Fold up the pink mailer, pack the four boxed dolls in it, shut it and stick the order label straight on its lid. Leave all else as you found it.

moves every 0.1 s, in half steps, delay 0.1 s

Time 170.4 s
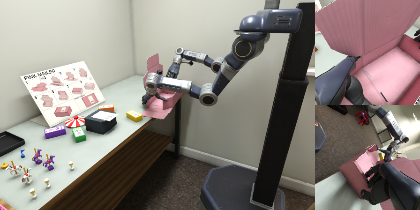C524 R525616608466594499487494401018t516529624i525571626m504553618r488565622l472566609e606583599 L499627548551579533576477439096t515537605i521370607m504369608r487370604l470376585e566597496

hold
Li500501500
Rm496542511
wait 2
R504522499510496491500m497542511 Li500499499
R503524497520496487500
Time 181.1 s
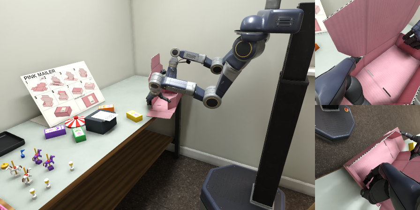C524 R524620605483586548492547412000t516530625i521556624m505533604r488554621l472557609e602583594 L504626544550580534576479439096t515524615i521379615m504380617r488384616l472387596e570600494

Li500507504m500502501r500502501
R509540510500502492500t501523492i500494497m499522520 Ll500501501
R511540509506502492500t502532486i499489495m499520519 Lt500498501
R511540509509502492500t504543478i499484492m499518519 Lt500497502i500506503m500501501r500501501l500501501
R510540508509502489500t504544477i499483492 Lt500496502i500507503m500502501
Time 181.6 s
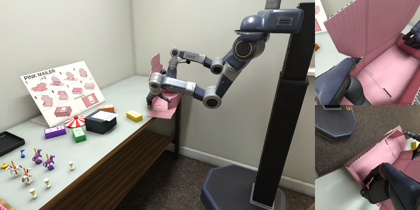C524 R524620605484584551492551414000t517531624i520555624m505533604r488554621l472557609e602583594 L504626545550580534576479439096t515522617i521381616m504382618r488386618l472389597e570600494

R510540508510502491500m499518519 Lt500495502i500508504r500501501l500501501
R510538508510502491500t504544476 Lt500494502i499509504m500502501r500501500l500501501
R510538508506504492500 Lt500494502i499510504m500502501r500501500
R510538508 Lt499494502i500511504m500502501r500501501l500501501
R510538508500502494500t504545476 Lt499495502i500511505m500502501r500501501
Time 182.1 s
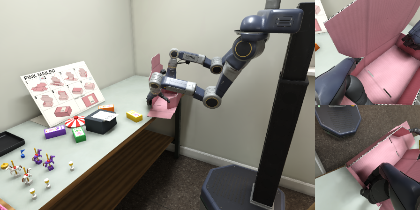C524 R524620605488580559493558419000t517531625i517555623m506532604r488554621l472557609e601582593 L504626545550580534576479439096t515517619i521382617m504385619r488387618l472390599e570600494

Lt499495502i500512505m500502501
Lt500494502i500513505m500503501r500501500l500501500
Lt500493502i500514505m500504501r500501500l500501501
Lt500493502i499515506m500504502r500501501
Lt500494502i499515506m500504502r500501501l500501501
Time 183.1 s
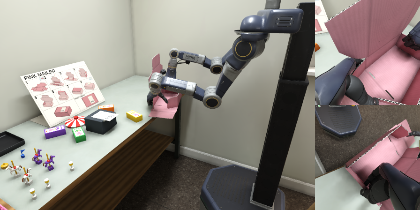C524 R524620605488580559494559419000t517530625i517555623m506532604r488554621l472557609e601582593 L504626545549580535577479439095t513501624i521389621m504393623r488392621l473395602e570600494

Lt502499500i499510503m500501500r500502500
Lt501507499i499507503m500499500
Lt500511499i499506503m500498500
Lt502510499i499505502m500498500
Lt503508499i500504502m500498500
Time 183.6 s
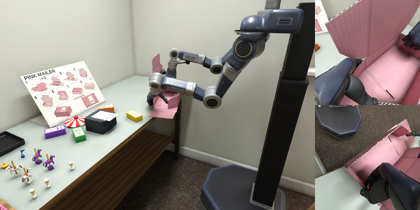C524 R524620605488580559494559419000t517530625i517555623m506532604r488554621l472557609e601582593 L504626544549580535576479439096t512504624i521388621m504392624r488394621l473399604e570600494

Lt503507498i500504501
hold
Lt504505498i500504501m500499499
Lt504503499
Lt504503500i500503502
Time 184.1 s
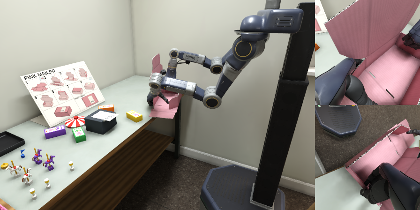C524 R524620605488580559494559419000t517530625i517555623m506532604r488554621l472557609e601582593 L504626544550580534576479438096t511512621i521387620m504391623r488394621l473399604e570600494

Lm500499500
hold
Lt505501500
Li499503501
R507532502500502497500
R506524500 Li500503501
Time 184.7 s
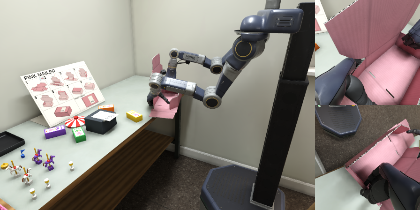C524 R524620605488580559494559419000t517530625i517555623m506532604r488554621l472557609e601582593 L504626544550580534576479438096t511514621i521387621m504389623r488394621l473399604e570600494

R503518497499500499500 Lt505501500
R500512494499500501500
R500510494499502501500 L500498506500502500500
R502510496499506499500 L494496508500506500500t504499501
R504512496500512497500 L485496513500510500500t503494502i500503501m500501500
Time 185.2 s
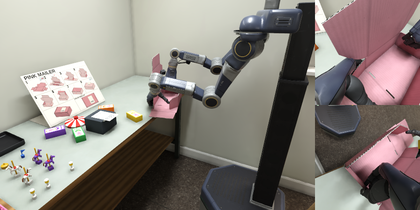C524 R524619605486580558492558419000t517531625i517555623m506533605r488554621l472557609e601583593 L503626545551580533575478437096t512515621i521388621m504389623r488394621l473399604e569600494

R506512495500516497500 L478496517500514500500t503493502i500506502m500502500l499498499
R507512496500516497500 L475494520499516501500t502489503i500509503m500504501
R509512495500518497500 L476492522499518501500t502488502i500510503m500504501
R510512496500518497500 L478494520499518501500t501482503i500513504m500505501
R507512496500516497500 L481496520499516501500t500489501i501510503m500503500
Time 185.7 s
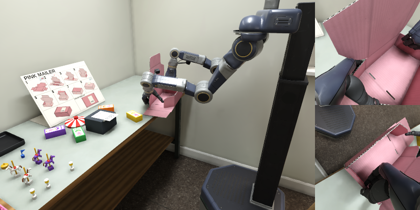C524 R525619606495580560481558421000t517531625i517555623m506533605r488554621l472557609e601584593 L497625548555579527566478428095t515503624i520392622m504394624r488394621l472397603e560594497

R507512496500514497500m499516516 L484496518499514501500t499502500i500502501m500499500
R507512496499512499500 L488496516499514501500t499512498i500495498m500497499
R506512495500510497500 L492496512499510501500t500512498i500494497m500495498r500498500l500499499
R504512496 L497496508499506501500t500509499i501495497m500495498r500496499l500497498
Lm500498500
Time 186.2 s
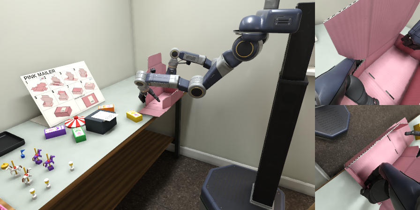C524 R526619605501580560474558423000t517531625i517555623m505533605r488554621l472557609e601584592 L493625551557579521559478422096t514506623i519389621m504392622r488393621l473398603e551587499

L501496504m500502501
R504512496501502499500 Lm500505502
Lm500505502
R504512496500502497500 Lm500505502
L501498504500502503500m500505502
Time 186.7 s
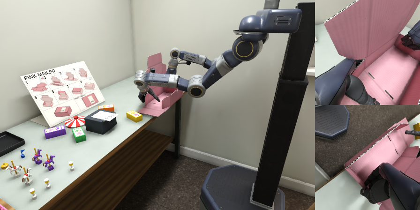C524 R526619606501580560473558423000t517531625i517555623m505533605r488554621l472557609e602584592 L493625552558579521559478422096t514510623i520387619m504392624r488391620l473396602e551586499

L504502502507502507500m500505502
L506506500515498513500m500505502
L507508499520496517500
L507510499523496519500i500501501m501504501
L507510499525494521500
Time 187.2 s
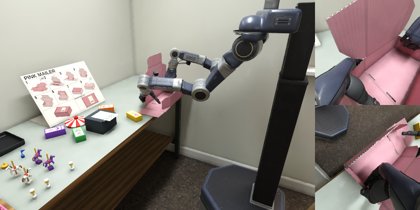C524 R526619605501580560473558423000t517531625i517555623m505533605r488554621l472557609e602584592 L493627552549581532562493422096t514510623i520387619m503396626r488391620l473395602e556591498

L506510500526494520500m502503500
L506510500525494518500
L503510500522494518500m501501499e531516496
L503510500519496515500
L500508500515496511500m500498500
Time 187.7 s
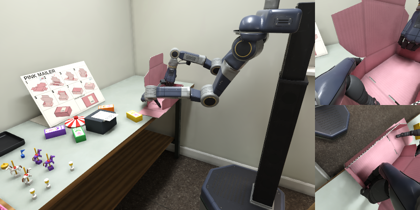C524 R526619605501580560473558423000t517531625i517555623m505534605r488554621l472557609e601584592 L493630553533579551565520426096t514510623i520387620m505399625r488391620l473395602e566598494

L501506499510496508500m499497500
L503508500507498505500i500501500
L504510502506500503500
Lt496498500
L504512502503498503500
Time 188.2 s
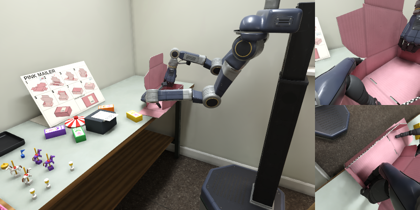C524 R526619605501580560473558423000t517531625i517555623m505533605r488554621l472557609e601584592 L493629552530577557565528429096t517511623i520388620m504396625r488391620l472395602e568599494

Lt495498500
hold
Lt494497501
Lt493497501i499500500
Rt503542480m499513514 Lt492496500
R503510497499500499500t501520494i502493498m500505507 L506510503
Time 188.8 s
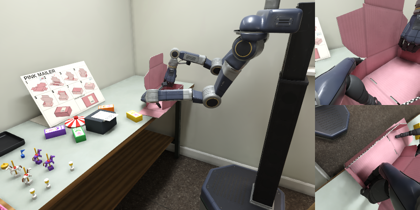C524 R526619605501580560473558423000t517531625i517555623m505533605r488554621l472557609e601584592 L493629552529577557565528429096t517511624i520387620m504396625r488391620l472395602e568599494

R502506496500500500500t500499500i500501500m500501500 Lt492496500
R502504496t500499500i499502500m500502501r500502500l500502500 Lt492496500i501501500
R502502496500500500500t500502500i499500500m500501501r500501500l500501500 Lt492495500
R500500497496502501500t500501499i500501500m499502502r500501500l500501500 L504512502i501500500
R501498499493504501500t500500499i500503500m499508506r500505500l500505500 Lt491494501
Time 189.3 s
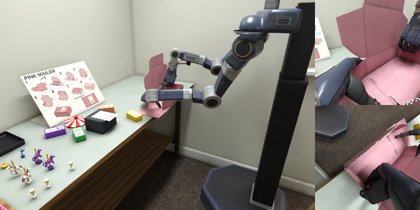C524 R526620605500580560473558423002t517528626i516556624m506533604r488556621l472558609e602584592 L493629552529577557565527429096t516512623i520388620m504396625r488391620l472395602e569599494

R501498499487506501500t499496498i501512501m499521514r500509500l500508500
R500500500480506499500t498501499i502508502m499527519r500506500l500506500 Lt491493501
R500506500475508499500t498496500i502511502m499539520r500510500l500510500 Lt492495500i501497499m500496499r500501500
R499514501470510500500t499501500i501502500m499542520r500504500l501504500 Lt498496501i501500500m500502500r500505501l500502501
R499524501467512500500t499496500i502504500m499547518r500507500l501507500 Lt500493502i501503501m500504501
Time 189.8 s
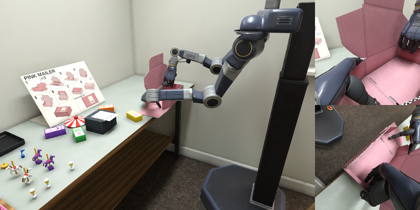C524 R526618605502588548468546417012t516526624i518567625m505539608r488565621l472567609e601583593 L493629552529577557565527429096t515511623i520386619m504395625r488391620l472395602e569599494

R499532501466512498500m499550517 Lt500494502
R500540503468510497500i502503500m498558518 Li500505503m500505500r500503501l499500500
R503548506470508497500t500501500i501499500m498555519r500499500l500499500 Li500503502r500504500l499501500
R502558509476508497500t500501500i500499500m498555521r500499500l500499500 Lt498497501m500502500
R502566509482506495500t500503500i500499500m497553524r500499500l500499500 Lt498498500
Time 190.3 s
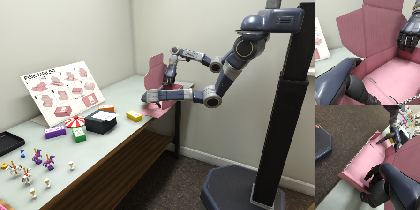C524 R526619605503598521459520411018t515523624i521570625m505540605r488571621l473573609e600581595 L493629552529577557565528429096t517509624i521388620m504401625r488398622l473401605e568599494

R505566509489504494500t500503500m499534526r500498500l500497500 Lt498499500i500502501
R504564507t501509499i500497500m499525530r500495500l500495500 Lt498500500
R505558506t502518495i500492498m499521533r500493500l500493500 Li500501501
R505550506t501510498i500495499m499523538
Rt500504499i500501500r500497500 Lt497500500m500499500
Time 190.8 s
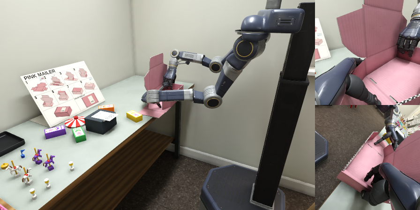C524 R525624605503599514456513411009t515529624i521564624m505540586r488564621l473566609e601581595 L493629552528577558565529430096t518509624i521387620m504402626r488399621l473404606e569599494

hold
Lt497500500
hold
hold
R508534509
R505524509
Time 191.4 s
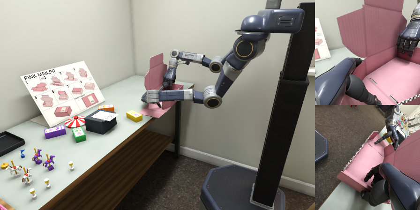C524 R525624605503599514456514411011t515527624i521567625m505539585r488563621l473565609e600581595 L493629552528577558565529430096t518509624i521387621m504401626r488399621l473404606e569599494

R507514507
R505502506
R507498507
R507496510t501507499i500498500m499523529r500498500l500498500
R507496510t501509498i500496499m499521521r500497500l500497500
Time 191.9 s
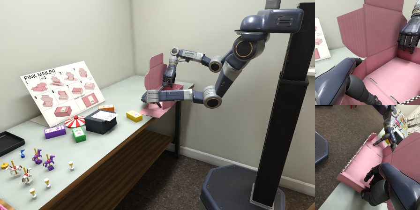C524 R526619605504599513456514411010t515528624i521567625m505540604r488563621l473565609e600580595 L493630552529577558565529430096t519510624i521388621m504401626r488399621l473404606e569599494

R507492510t500509498i500495499m499518515r500497500l500497500
R507486510t500508498i500496499m499515511r500497500l500497500
R505476509t500506499i500497500r500503500l500503500e499488514
R504466504t500505499i500497500
R504460502t499492503i500501502m500506502
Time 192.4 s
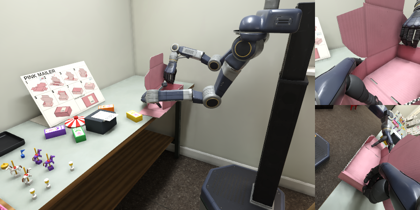C524 R527613608505599512456513411004t516540621i521561624m504556623r488560621l472562609e600578598 L493630553529577557565528430096t520511623i521388621m504401626r488399621l473404606e569600494

R503474500
Ri500502501m500503501
R501500499
L501500499500500500500
hold
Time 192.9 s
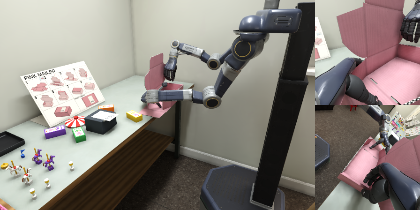C524 R527608608505599512456513411015t515532624i521562625m504562625r488563621l472565609e599577599 L493630553529577557565528430096t520511624i521388621m504401626r488399621l473404606e569600494

hold
Lt497499500
hold
hold
R501498501 L501504501503500503500
R503498503 L503508503
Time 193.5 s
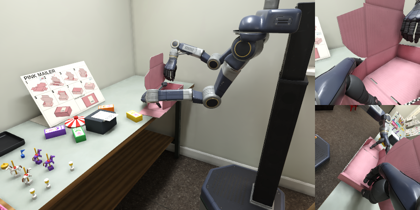C524 R527608608505599512456513411015t515532624i521562625m504562625r488563621l472565609e599577599 L493630552529577557565527429096t518510624i520388621m504401626r488399621l473404606e569600494

R503500503501500499500 L504510502503500503500
hold
R501500499 L504512502
hold
hold
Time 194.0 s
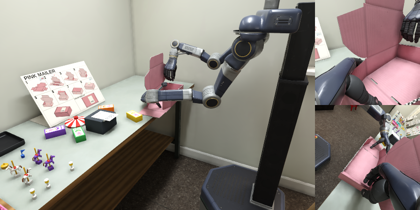C524 R527608608506599513456514411015t515532624i521562625m504562625r488563621l472565609e599576599 L492630553529577557565528429096t519511623i520389621m504401626r488399621l473404606e568599494

hold
hold
R501500501
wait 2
Rt500499500i500501500m500501500r500501500l500501500
Rt500490500i500509500m500509500r500509500l500509500
Rt500482500i500518500m500516500r500515500l499517500
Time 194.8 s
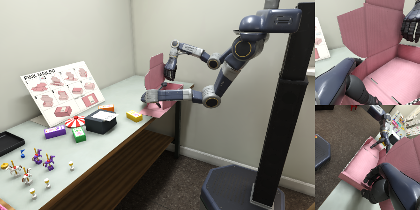C524 R528608609506599513456514411017t515531624i521563625m504563625r488564621l472566609e599576599 L492630553529577557565528429096t519511623i521389621m504401626r488399621l473404606e568599494

Rt500476500i500524500m500518500r500521500l499523500
Rt500474500i500525500m500521501r500524500l500522497
Rt500474499i500525499m500526501r500524500l501520493
Rt500482498i500517498m500522499r500517500l501513494
Rr500509500l500507496
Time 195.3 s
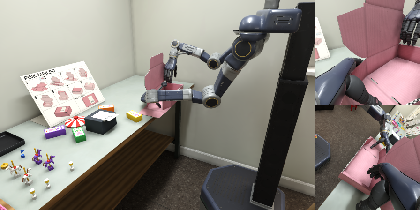C524 R528608609506599513456514411092t515493624i521602625m504598627r488599622l472599605e599576599 L492630553529577557565528429096t519511623i521389621m504401626r488399621l473404606e568599494

Rm500505499r500506500
hold
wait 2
R500500497499502501500t500502501i500502500m500498500r500497500l499502499 L506508500
R494502481497514503500t501500500i500503499m500499500r500499500l499503498 L503504500
R488504463494526505500r500499500l500502499 L500498500501498501500
